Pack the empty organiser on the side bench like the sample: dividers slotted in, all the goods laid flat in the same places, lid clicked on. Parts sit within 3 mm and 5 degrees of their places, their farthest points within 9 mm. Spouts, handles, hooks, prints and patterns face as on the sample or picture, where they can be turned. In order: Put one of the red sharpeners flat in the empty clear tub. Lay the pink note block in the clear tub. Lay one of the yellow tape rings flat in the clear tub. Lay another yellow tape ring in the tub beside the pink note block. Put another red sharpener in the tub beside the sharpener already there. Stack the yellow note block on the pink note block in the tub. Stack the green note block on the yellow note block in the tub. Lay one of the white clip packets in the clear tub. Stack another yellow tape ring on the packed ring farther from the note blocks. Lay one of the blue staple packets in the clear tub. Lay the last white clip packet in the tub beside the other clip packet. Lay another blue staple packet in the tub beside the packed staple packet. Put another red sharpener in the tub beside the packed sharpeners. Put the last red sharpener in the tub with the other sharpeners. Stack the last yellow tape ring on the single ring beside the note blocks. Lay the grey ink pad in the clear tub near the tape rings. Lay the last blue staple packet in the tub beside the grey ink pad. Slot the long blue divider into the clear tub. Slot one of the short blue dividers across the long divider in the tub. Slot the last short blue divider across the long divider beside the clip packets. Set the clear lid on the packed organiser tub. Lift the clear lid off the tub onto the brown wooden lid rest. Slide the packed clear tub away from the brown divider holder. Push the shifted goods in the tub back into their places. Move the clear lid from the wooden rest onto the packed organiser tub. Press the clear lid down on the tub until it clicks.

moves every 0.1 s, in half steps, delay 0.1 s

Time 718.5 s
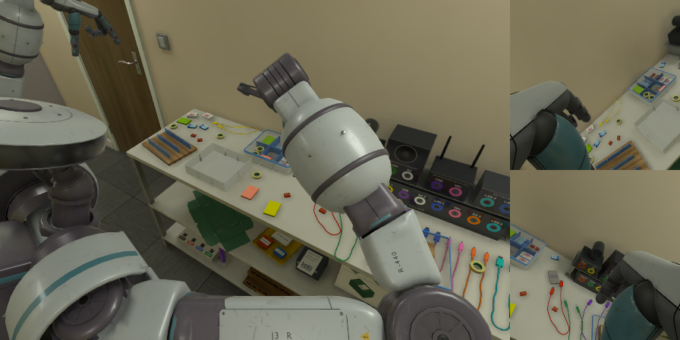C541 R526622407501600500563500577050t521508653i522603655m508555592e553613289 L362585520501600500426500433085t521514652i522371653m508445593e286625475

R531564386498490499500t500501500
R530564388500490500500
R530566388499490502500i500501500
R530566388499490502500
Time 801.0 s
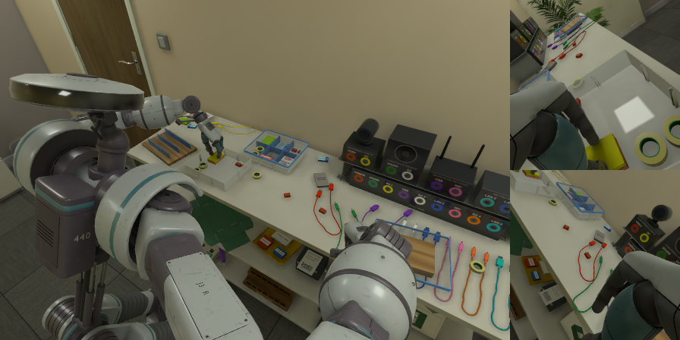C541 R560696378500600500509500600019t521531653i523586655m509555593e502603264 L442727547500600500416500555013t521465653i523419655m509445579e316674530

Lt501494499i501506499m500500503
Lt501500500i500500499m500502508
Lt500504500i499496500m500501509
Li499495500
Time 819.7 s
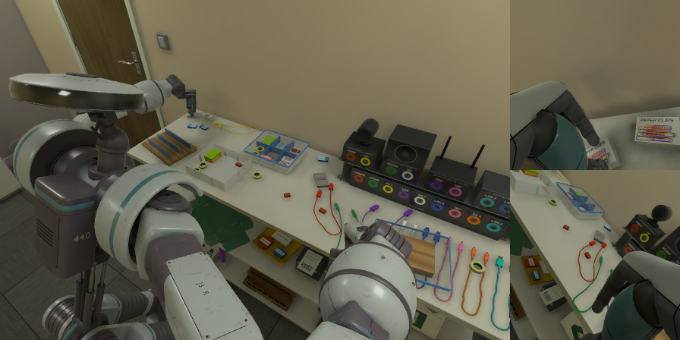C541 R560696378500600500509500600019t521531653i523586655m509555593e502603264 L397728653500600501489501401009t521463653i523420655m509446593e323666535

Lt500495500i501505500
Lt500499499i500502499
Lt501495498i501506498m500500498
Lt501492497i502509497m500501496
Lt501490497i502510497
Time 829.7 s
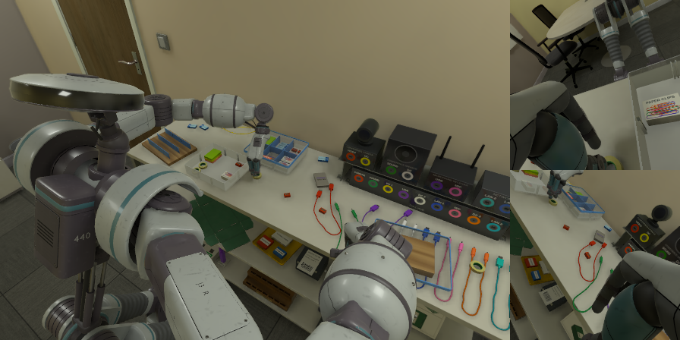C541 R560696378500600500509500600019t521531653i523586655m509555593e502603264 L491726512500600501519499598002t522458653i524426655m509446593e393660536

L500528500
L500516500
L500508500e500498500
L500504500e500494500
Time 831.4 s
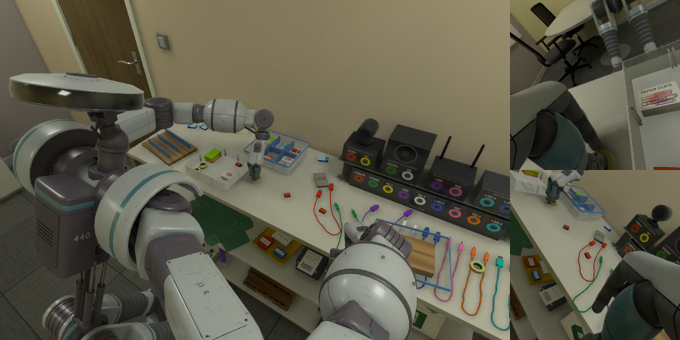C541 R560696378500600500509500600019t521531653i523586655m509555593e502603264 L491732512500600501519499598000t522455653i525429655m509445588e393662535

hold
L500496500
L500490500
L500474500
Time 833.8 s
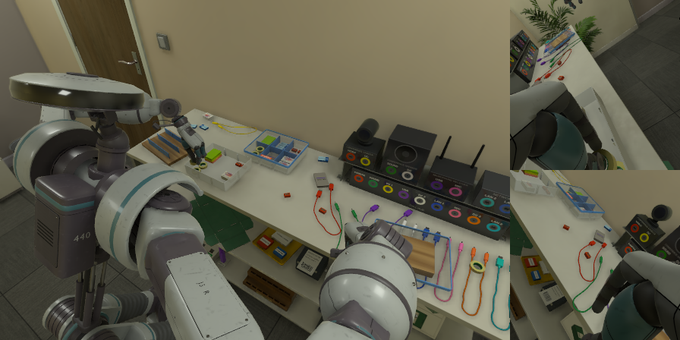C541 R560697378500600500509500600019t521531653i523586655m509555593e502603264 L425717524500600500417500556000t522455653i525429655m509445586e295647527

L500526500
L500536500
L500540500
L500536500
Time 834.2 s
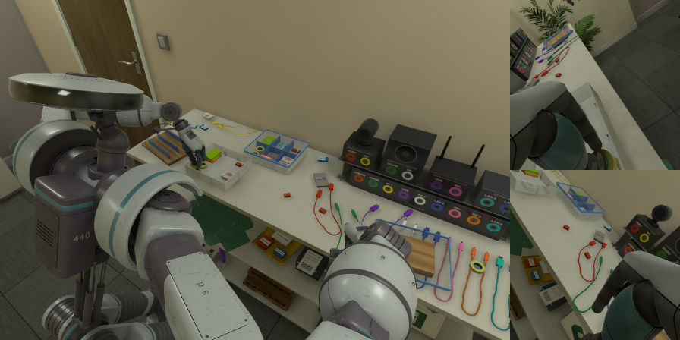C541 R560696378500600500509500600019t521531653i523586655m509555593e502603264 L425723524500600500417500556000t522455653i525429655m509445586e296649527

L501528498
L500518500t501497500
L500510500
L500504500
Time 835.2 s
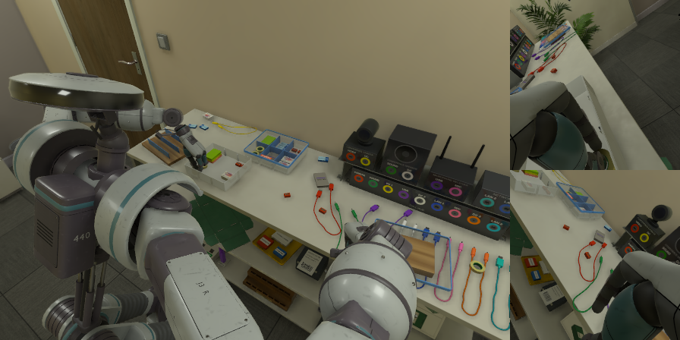C541 R560696378500600500509500600019t521531653i523586655m509555593e502603264 L425728524500600501417500556000t522455653i525429655m509445586e297652527

hold
Lt500501500i500499500
Lt500501500i500499500
Lt500502500i500498500
Lm500500501
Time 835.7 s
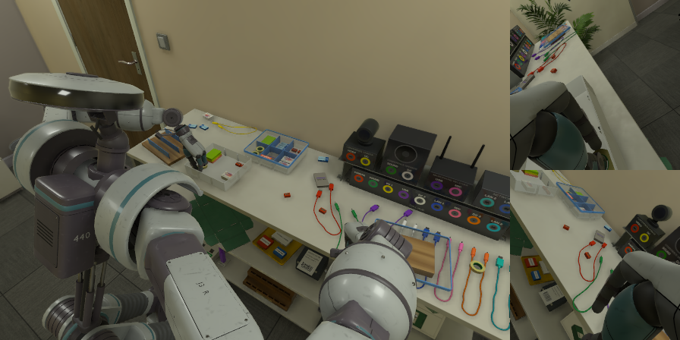C541 R560696378500600500509500600019t521531653i523586655m509555593e502603264 L425728524500600501417500556000t522457653i525427655m509445586e296652527

Lm500500503
Lt500501500i499499500m500501504
Lm500500505
Lm500500503
Lm500500503
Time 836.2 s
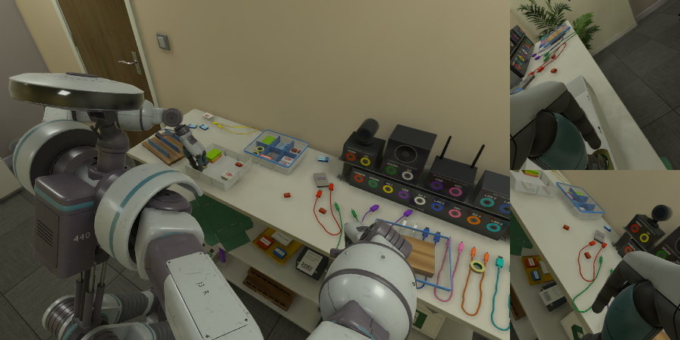C541 R560696378500600500509500600019t521531653i523586655m509555593e502603264 L425728524500600501417500556002t522458653i524426655m509446590e296652527

L499498502m500500502
L499488502
L499474502500498500500
L500458506500492500500
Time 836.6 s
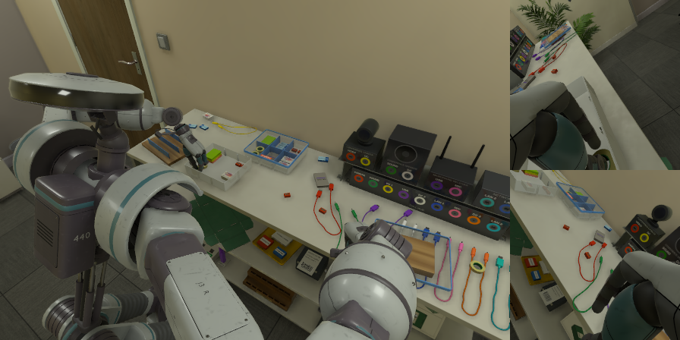C541 R560696378500600500509500600019t521531653i523586655m509555593e502603264 L425727524500600501417500556002t522458653i524426655m509446593e296651527

L500446515500486500500t500502500i500498500e487474496
L497450529500472500500t499506500i499494500
L497462545500456500500t500509500i499491500
L495480563500440500500t500509500i499492500
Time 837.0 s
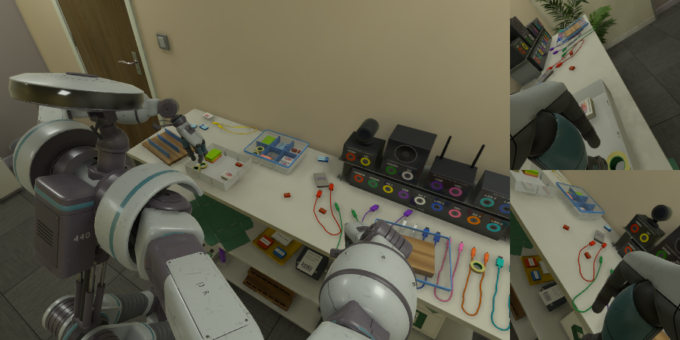C541 R560696378500600500509500600019t521531653i523586655m509555593e502603264 L424716529500600501409500541007t521462653i523422655m509446593e293647526

L495492576500430500500
L496498582500424500500
L495500584501420498500i500499500e486488491
L494500586502420499500
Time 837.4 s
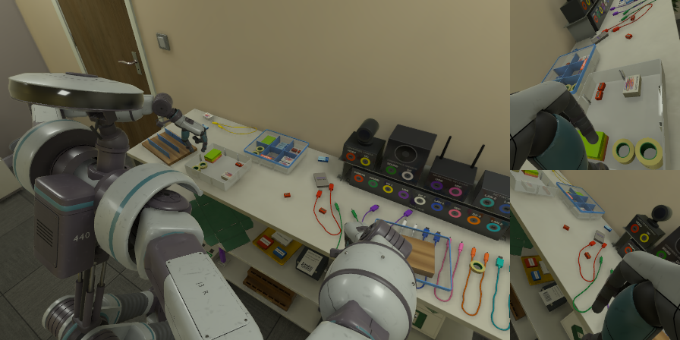C541 R560696378500600500509500600019t521531653i523586655m509555593e502603264 L423714545500600499400499490017t521469653i523416655m509446593e288645522

L495500584502420501500
L495500584502420501500
L494502586504420501500
L496500587504420501500
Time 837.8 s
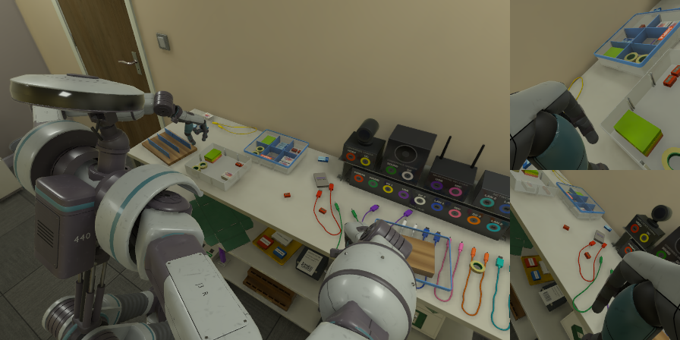C541 R560696378500600500509500600019t521531653i523586655m509555593e502603264 L422714563500600499423499436018t521469653i523416655m509446593e289645523

L497500585504420501500
L495500584504420501500e557510532
L494502586504420501500e569508536
L496500587503420503500
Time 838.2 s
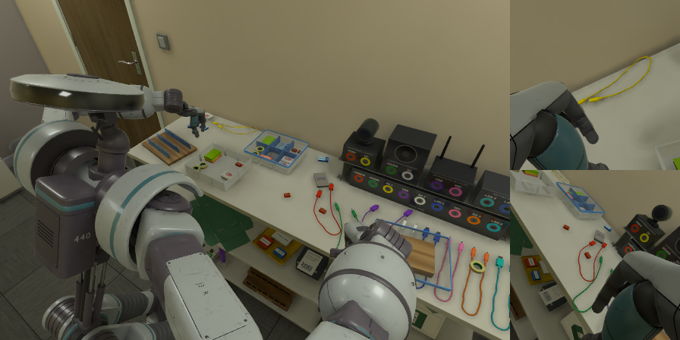C541 R560696378500600500509500600019t521531653i523586655m509555593e502603264 L420714581501600500472500404018t521469653i523416655m509446593e298647528

L495502584501420502500
L495502584501420502500
L495502584501420504500e599514533
L497504583501422504500e604510530
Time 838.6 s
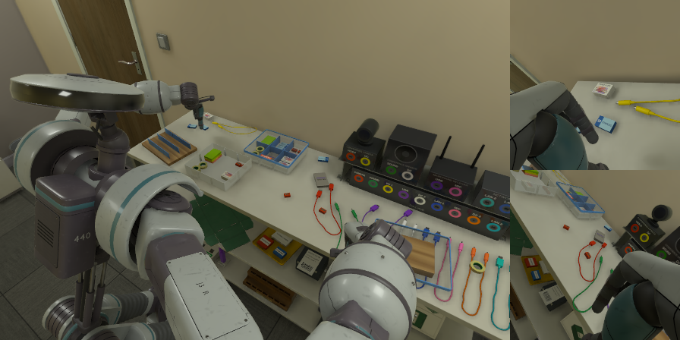C541 R560696378500600500509500600019t521531653i523586655m509555593e502603264 L419714599502600500530499405018t521469653i523416655m509446593e314651535

L498506581503428503500e601510525
L496518574503442505500e592512520
L496524566501458504500
L497526549501476502500
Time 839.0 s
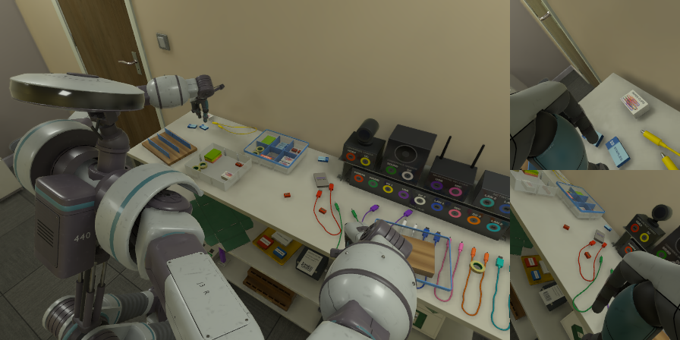C541 R560697378500600500509500600019t521531653i523586655m509555593e502603264 L418716616500600501571500430018t521469653i523416655m509446593e334653541

L498522533502490501500
L498514514
L499506504
hold
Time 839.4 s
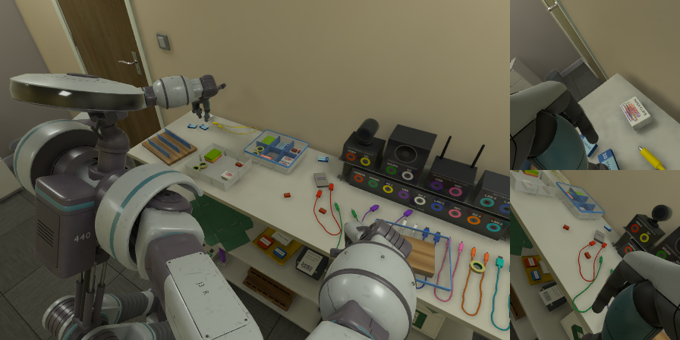C541 R560696378500600500509500600019t521531653i523586655m509555593e502603264 L417720622500600501576500435018t521469653i523416655m509446593e342655542

hold
L502512499
L502526499
L502536501
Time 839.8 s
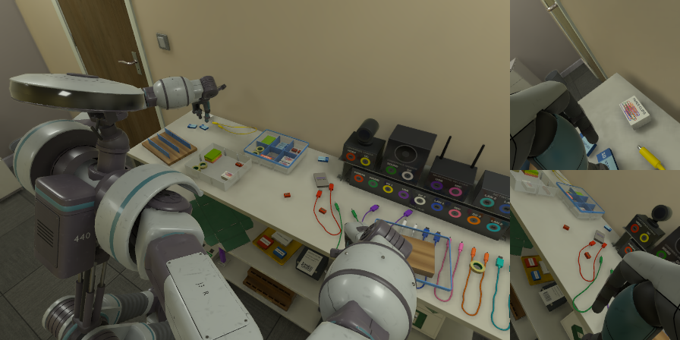C541 R560696378500600500509500600019t521531653i523586655m509555593e502603264 L418721622500600501576501435018t521469653i523416655m509446593e342656541

L500538500
L500534500
L500524500
L500516500
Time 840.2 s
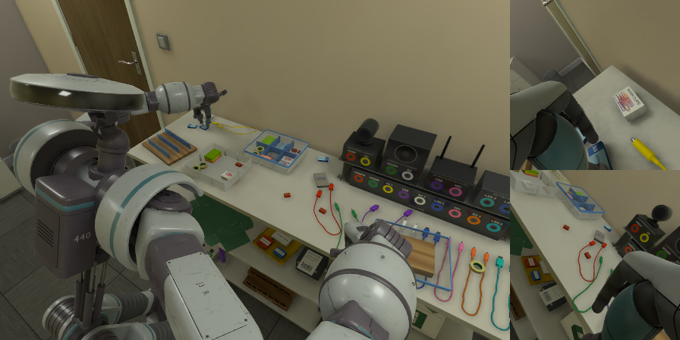C541 R560696378500600500509500600019t521531653i523586655m509555593e502603264 L418729622500600501576501435018t521469653i523416655m509446593e343659541

L498510499
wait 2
Lt500498500i500501500
Lt500495500i500504500
hold
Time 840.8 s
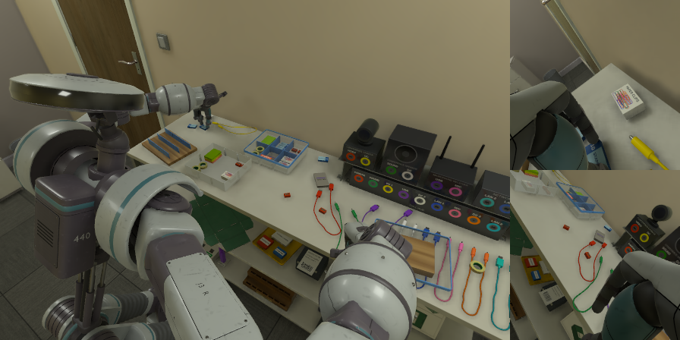C541 R560696378500600500509500600019t521531653i523586655m509555593e502603264 L418730622500600501576501435017t521469653i523416655m509446593e343660541

Lt500495500i500504500
Lt500496500i501505500
Lt500496500i499500500
Lt500499500i500502500
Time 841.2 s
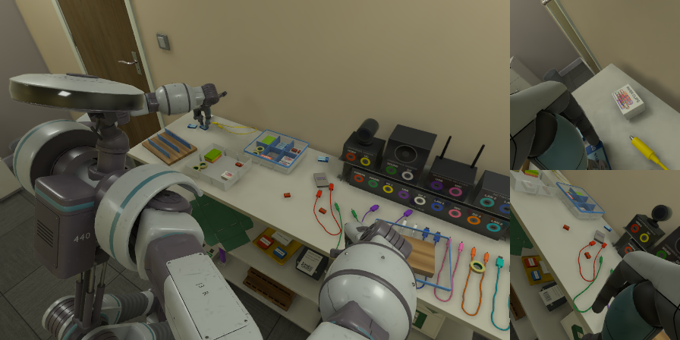C541 R560696378500600500509500600019t521531653i523586655m509555593e502603264 L417730622500600501576501435011t522464653i523419655m509446593e343660541

Lt500496499i500505499m500500499
Lt500493498i501509498m500501496
Lt501491497i502511497
Lm500500496
Lm500500496
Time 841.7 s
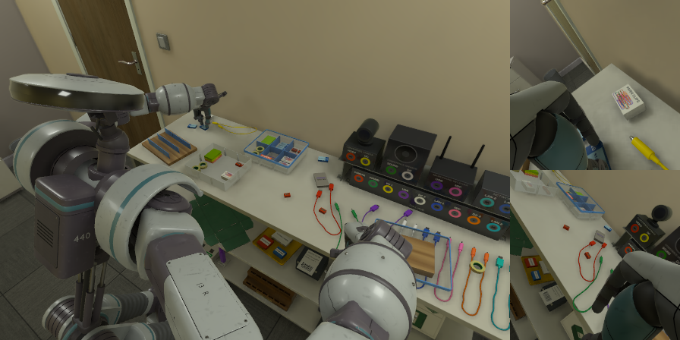C541 R560696378500600500509500600019t521531653i523586655m509555593e502603264 L417730622500600502576501435010t521464653i523419655m509447590e343660541

Lm500500496
Lm500500496
L502504501
Lm500500496
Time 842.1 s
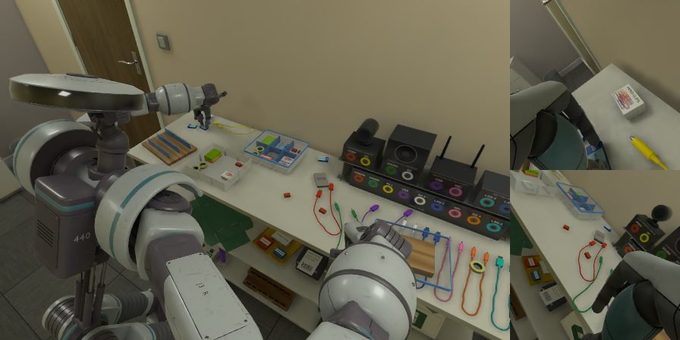C541 R560696378500600500509500600019t521531653i523586655m509555593e502603264 L417730622500600502576501435011t522464653i523419655m509446585e343660541

L502500501
L500496500m500500496
L500484500500500500500
L498468499m500499498e495480503
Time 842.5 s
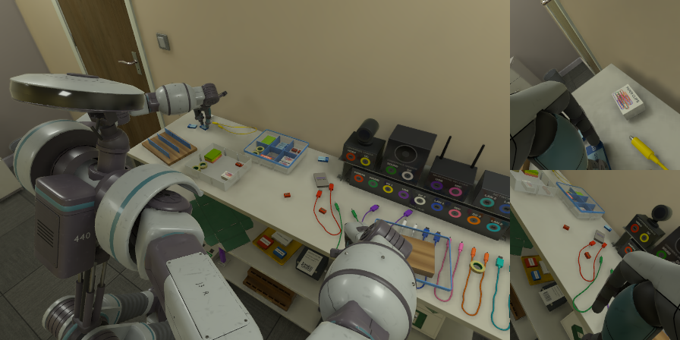C541 R560696378500600500509500600019t521531653i523586655m509555593e502603264 L418729622500600501576501435011t521464653i524420655m509446581e343660541

L499446498500502500500e492468506
L502430492500508500500m500498499
L508434480500522500500
L514448467500536500500
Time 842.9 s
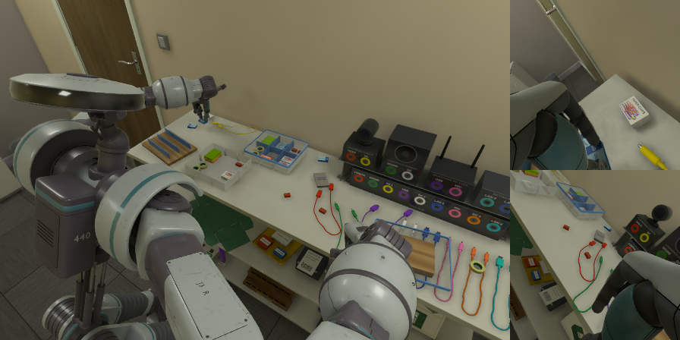C541 R560696378500600500509500600019t521531653i523586655m509555593e502603264 L418717621500600502573501432012t521464653i524420655m509445579e341655541

L520470450498554499500
L526484435498568499500e425486485
L531496428498578499500e422484482
L532498424498582499500e424486481
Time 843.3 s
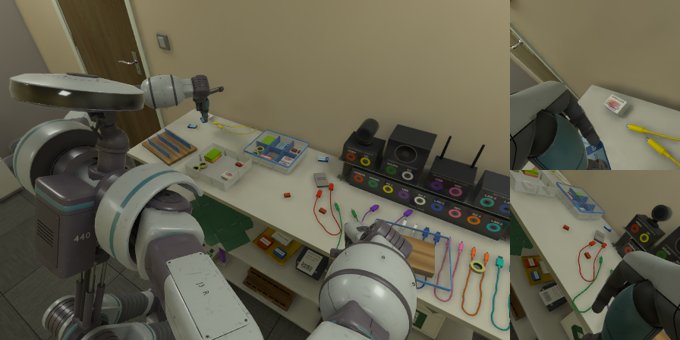C541 R560696378500600500509500600019t521531653i523586655m509555593e502603264 L423711610500600502538502407012t521464653i524420655m509444579e329651540

L532502422498584499500e427494478
L533502420499584498500e434494477
L534500423497584497500e442492478
L532502422496584499500e451494481
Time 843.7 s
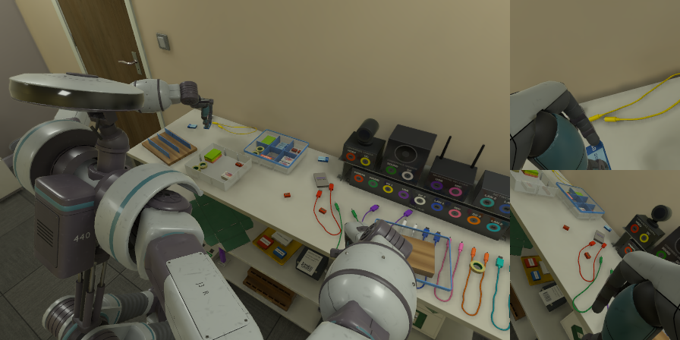C541 R560696378500600500509500600019t521531653i523586655m509555593e502603264 L430712593499600502477501403012t521464653i524420655m509444579e314649536

L534498423497584497500e461492484
L534502423497584497500e472492489
L534500425499584498500e485490495
L534502423498586499500
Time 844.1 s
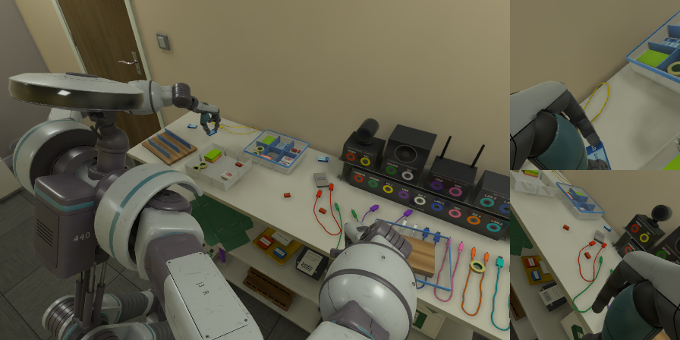C541 R560696378500600500509500600019t521531653i523586655m509555593e502603264 L437711576499600501425500434012t521464653i524420655m509444579e307647533

L534498425496586499500
L534500425496584499500
L536502423496584499500
L536500423496584499500e549514517
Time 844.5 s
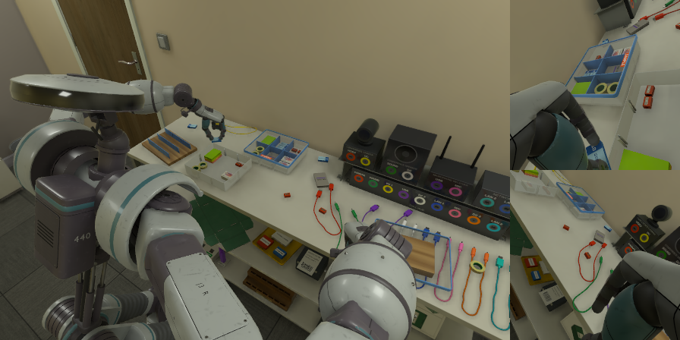C541 R560696378500600500509500600019t521531653i523586655m509555593e502603264 L445712560500600502400500491012t521464653i524420655m509444579e308647534

L536500425496582499500e559514520
L533504426498578499500e565518520
L528516437498558501500
L523518453498534501500
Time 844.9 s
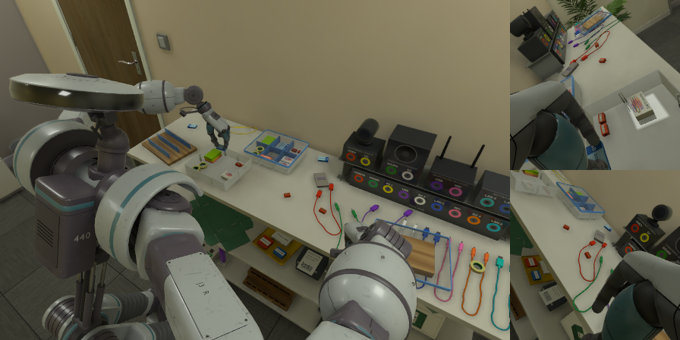C541 R560696378500600500509500600019t521531653i523586655m509555593e502603264 L452712544501600502412500547012t521464653i524420655m509444579e319650537

L513516473498516501500
hold
hold
hold
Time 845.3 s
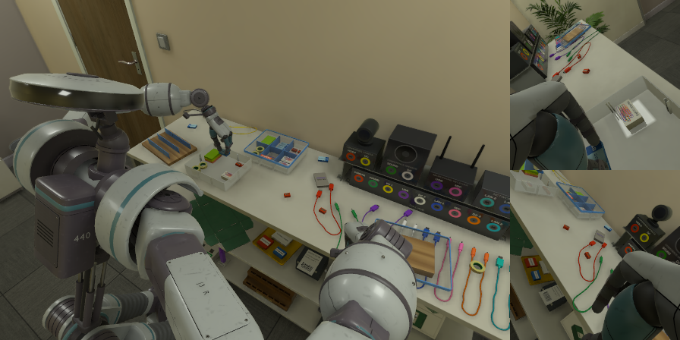C541 R560696378500600500509500600019t521531653i523586655m509555593e502603264 L454714539500600501417500556012t521464653i524420655m509444579e325653539

L500514500
L502530499498498499500
L501544498
L500548500
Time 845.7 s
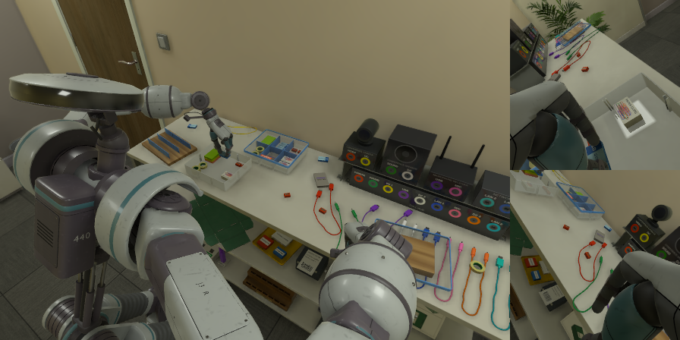C541 R560696378500600500509500600019t521531653i523586655m509555593e502603264 L454719539500600500417500556012t521464653i524420655m509444579e325654538

L500546500e502512499
L500540500
L500526500
L500516500
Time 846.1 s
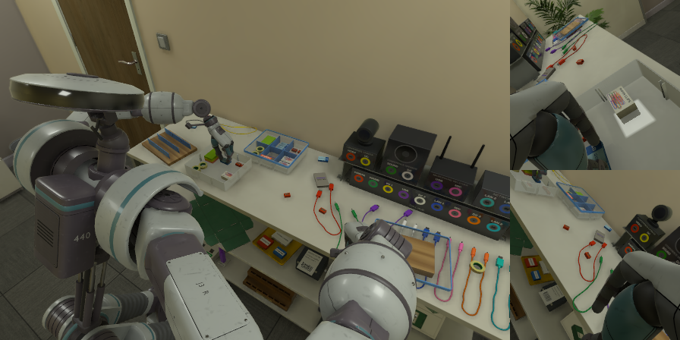C541 R560696378500600500509500600019t521531653i523586655m509555593e502603264 L454728539500600500417500556012t521464653i524420655m509444579e326658538

hold
hold
hold
Lt501492498i501508498m500500501
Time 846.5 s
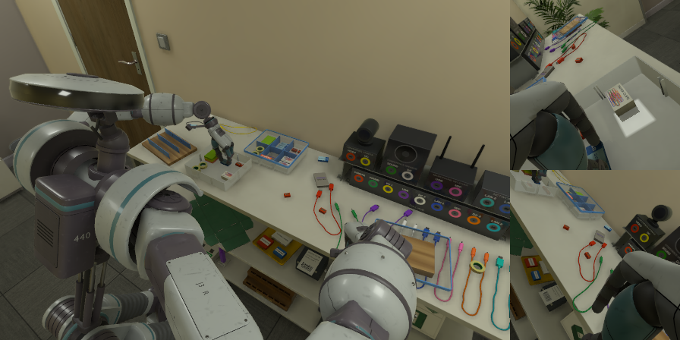C541 R560696378500600500509500600019t521531653i523586655m509555593e502603264 L454729539500600500417500556012t521464653i524420655m509444579e326659538

Lt500497499i500503499m500501506
Lt500503500i499498500m500500507
Lt500505500i499496500m500503508
Li499495500m500500504
Lm500500503
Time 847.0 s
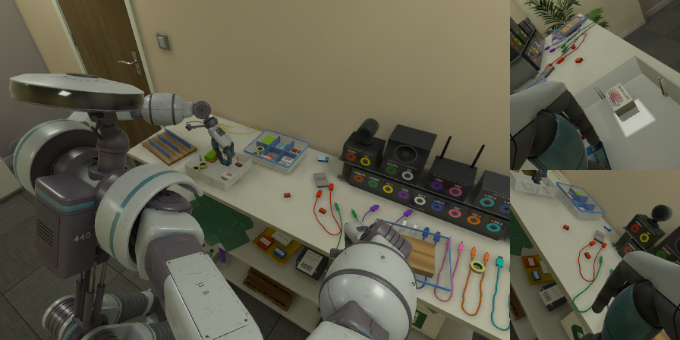C541 R560696378500600500509500600019t521531653i523586655m509555593e502603264 L454729539500600500417500556014t521466653i523418655m509445586e326659538

Li500499500m500500503
Lm500500503
Lm500500503
Lm500500503
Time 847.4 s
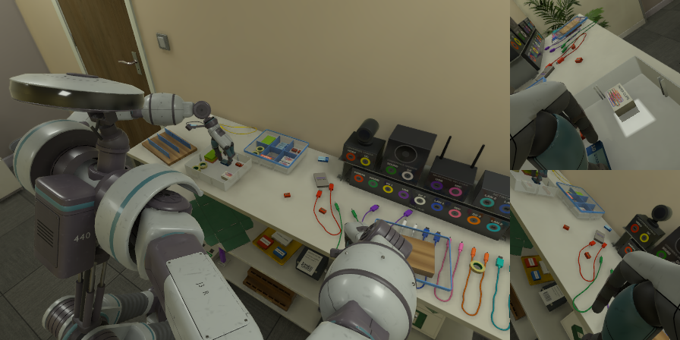C541 R560696378500600500509500600019t521531653i523586655m509555593e502603264 L454729539500600500417500556018t521469653i523415655m509446590e326659538

hold
hold
L500488500
L499472502
L497454510500494500500
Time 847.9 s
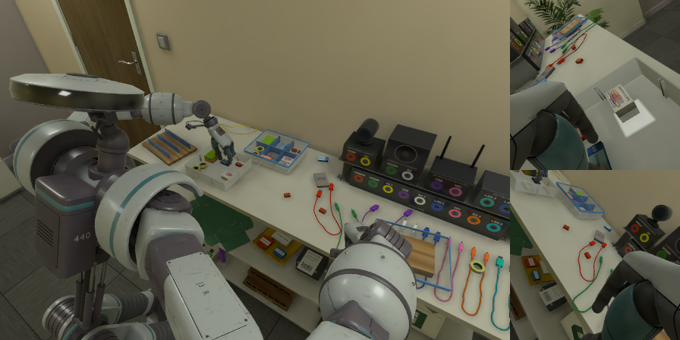C541 R560696378500600500509500600019t521531653i523586655m509555593e502603264 L454728539500600500417500556018t521469653i523415655m509446593e326658538

L494442521500486500500t500499500i500502500
L486446544500470500500t500496500i500504500e470466497
L477460566500454500500i500504499e459468491
L470478591500438500500t500500501i500502500e450476487
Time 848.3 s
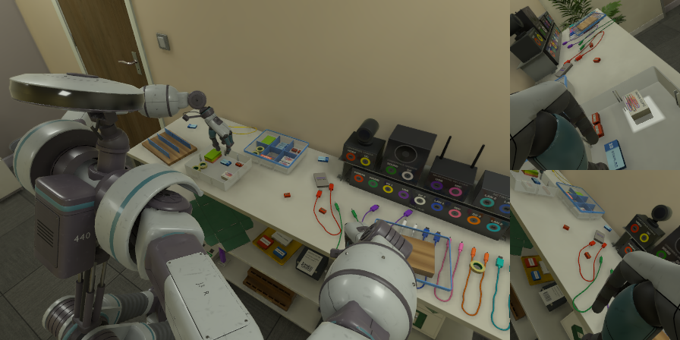C541 R560696378500600500509500600019t521531653i523586655m509555593e502603264 L452717546500600500409500541015t521467653i523417655m509446593e322653538

L464490610500426500500t500499500i500501500e450480485
L461498620500420500500t500498500i500503500e454480486
L460498624502418499500t500498500i500501500e464480489
L460502624502416499500t500499500e477484493
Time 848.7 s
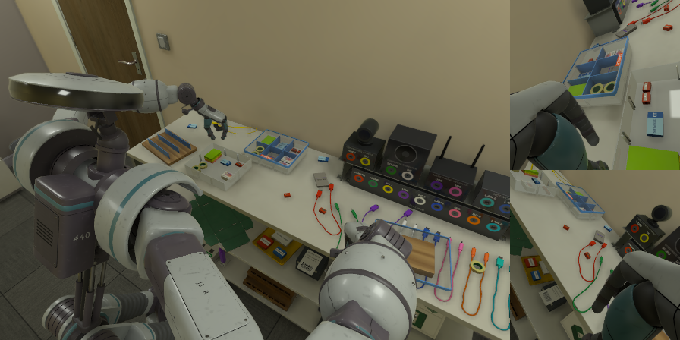C541 R560696378500600500509500600019t521531653i523586655m509555593e502603264 L444714569500600499401500488012t522465653i523420655m509446593e312648535

L462498624502416499500
L462500624502416499500
L460502624504416501500
L459502626504416501500
